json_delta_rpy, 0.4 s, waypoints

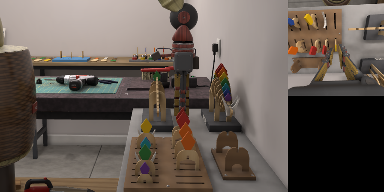R 662 -57 94, 0 0 -100, 3 100 0, 18. Camera 527 -1311 382, 2 98 -19, 100 -2 0

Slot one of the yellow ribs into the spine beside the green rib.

{"arm": {"position": {"x": -2.0, "y": 0.0, "z": -4.0}, "rotation": {"roll": -0.1, "pitch": 0.2, "yaw": 0.1}, "grip": 0.00}}
